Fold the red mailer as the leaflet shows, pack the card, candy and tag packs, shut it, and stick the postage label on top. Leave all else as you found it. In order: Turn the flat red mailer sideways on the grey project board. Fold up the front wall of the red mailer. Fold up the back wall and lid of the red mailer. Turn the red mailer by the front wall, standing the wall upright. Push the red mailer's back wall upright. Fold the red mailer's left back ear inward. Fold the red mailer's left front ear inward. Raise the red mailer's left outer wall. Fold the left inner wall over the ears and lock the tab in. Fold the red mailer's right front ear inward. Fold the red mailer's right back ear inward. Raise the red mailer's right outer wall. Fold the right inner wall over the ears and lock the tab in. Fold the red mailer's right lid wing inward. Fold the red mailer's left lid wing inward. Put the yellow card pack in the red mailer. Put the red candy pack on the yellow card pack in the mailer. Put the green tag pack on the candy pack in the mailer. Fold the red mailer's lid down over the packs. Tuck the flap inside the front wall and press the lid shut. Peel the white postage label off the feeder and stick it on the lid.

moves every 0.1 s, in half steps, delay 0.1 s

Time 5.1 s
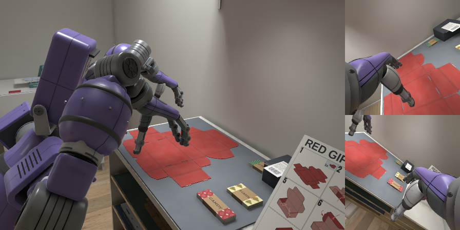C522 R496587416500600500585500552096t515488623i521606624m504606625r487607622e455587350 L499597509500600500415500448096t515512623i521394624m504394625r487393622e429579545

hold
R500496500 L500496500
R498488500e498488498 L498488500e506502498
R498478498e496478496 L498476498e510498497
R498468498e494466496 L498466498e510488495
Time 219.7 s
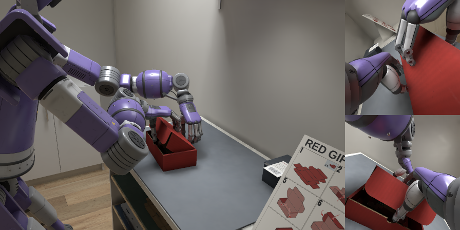C522 R500622511533594512588465533074t509488622i521577625m504577625r487577621e474595422 L519633519496600497453500588036t515479624i521428625m504428625r488427622e440584543

R501514498493500521500t499505501i498500499e509490508
R501514498492500518500t499508502i499497500m501496501
R500512500494500515500i501497501m501494502
R497508501496500511500
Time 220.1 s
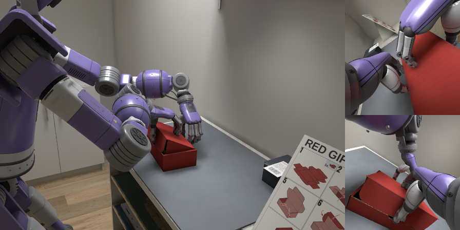C522 R500625511521597508591478534074t508488622i519577624m504577624r487577621e475594424 L519633519496600498453500588036t516479625i522428625m504428625r488427622e440584543

R494510499496500511500t499502501i502500501m500500502 Li499500500
R489510496498500508500t500505502 Lt502499499
R475508491501498498500t500506501m499498501
R464504487503498490500t501507501m499495501
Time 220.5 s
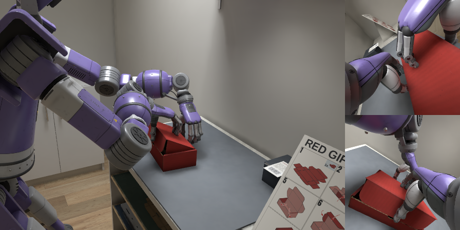C522 R499624511518598506592481534074t508490623i521578626m504580626r487577621e476593424 L519633519496600497453500589036t516479624i521428625m504428625r488427622e440584543

R454500483506500485500t501506501i499497500m499490499 Lt500499500
R453498482509500480500i499495500m500487497 Lt498500500
R453502482510500478500e482516483
R460508485505500487500 Lt498501500
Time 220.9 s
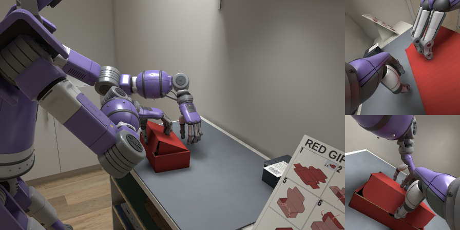C522 R489623507533594513588465533064t508496624i520574626m503574626r487577621e471597420 L519633519496600497453500588035t516478624i521428625m504428625r488427622e440584543

R479520493496500507500
R494532499491500525500t499490497i501504499m502504499
R500546500488500534500t499494499i502505499m503505500
R500552500487500532500t500499500i502504499m504504502
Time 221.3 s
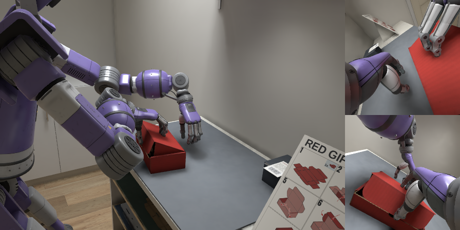C522 R487624506527596511590471533074t508490622i521579625m503580624r487577621e471598420 L519633519496600498453500588036t515479624i521428625m504428625r488427622e440584543

R496550500489498524500t500499499i501497500m503494503r501498501
Rt500499500i500490501r501494501
Rr502490502
Ri500491501
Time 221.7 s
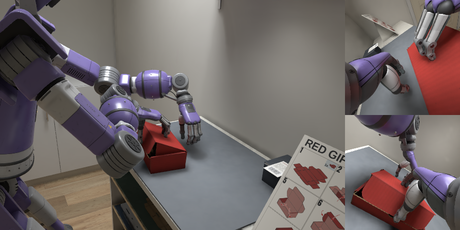C522 R488625507521597508591477533081t507488622i522582625m506586625r487580622e472597421 L519633519496600498453500588036t515479624i521428625m504428625r488427622e440584543

Rt500501500r502488500
Rm500492501r501487499
R490546497m501492502r501486498 L498500499
R494540499493500517500r501485497 L486500492500502500500
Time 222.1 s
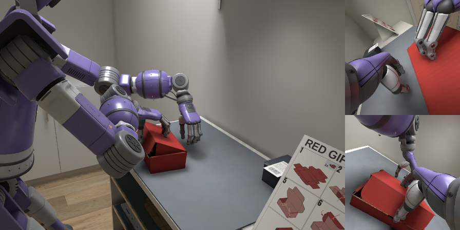C522 R489624507522597508591477534078t508489622i522580626m507584626r488578623e472597422 L518633518496600498453500588036t515479624i521428625m504428625r488427622e440585543

R497534498 L476500486500504500500
R498528499494502515500r501488497 L472498484500506500500
R500520500t500502501r501491497 L474498485
R503514499496502511500t501506502i500496500m500494501r500494497 L480500491
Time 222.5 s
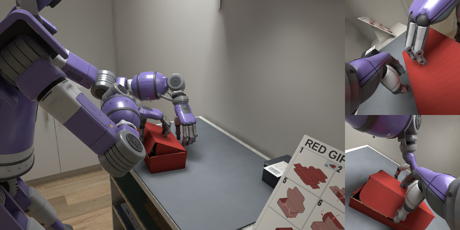C522 R490624507520598507592479532076t507488622i522577625m507581627r488573621e472597422 L513633516496600498456500590036t515479624i521428625m504428625r488427622e436589544

R503512499497502510500t501507501i500495500m501494501r500499498e504494505 L489500496
R501512498t502508501r499506501
R503514499t501506501m501495502r499508502
R506516501 Lt502500500
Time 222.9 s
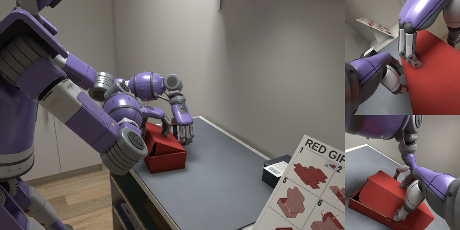C522 R490623507518598507593481532069t508491622i522573626m508578628r488575621e473596423 L511633515496600498456500590036t514479624i521428625m504428625r488427622e433591545

R510520503496502507500
R514522503t499498500m500495501r500500501 Lt502500501i501499501
R514522503497500510500t500504501
R509522500497500510500t501506501m500494501 Lt503500500
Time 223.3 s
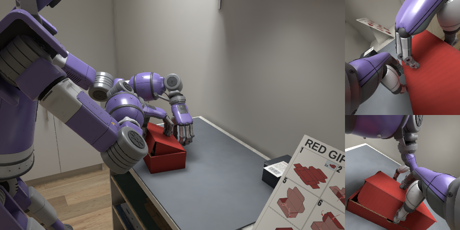C522 R492624508517598506593482531074t507485621i522571625m509576629r487577622e473596424 L511633515496600498456500590036t514479624i521427626m504428625r488427622e433591545

R503522499497500510500t501507501m501494501
R502518501496500511500t500506501 Li500501500
R500518500495500513500t500506502m500495501
R498516499495498513500
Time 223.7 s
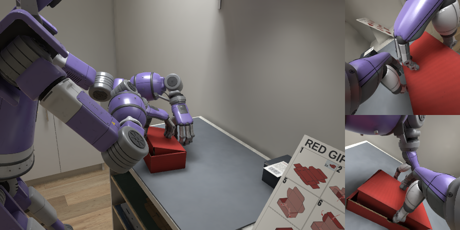C522 R493625508511599504594488531071t509487621i522571625m510574629r487577622e474595425 L511633515496600498456500590036t515479624i521427626m504428625r488427622e433591545

R497518498496498511500 Li500501499
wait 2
Lt502500501
Li500499500
hold
